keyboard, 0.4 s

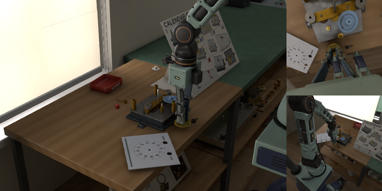R 124 624 1053, 0 100 0, 57 0 82, 13. Base. Camera 671, 0 46 89, 100 0 0

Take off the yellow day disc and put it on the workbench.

> a1 f21 x13
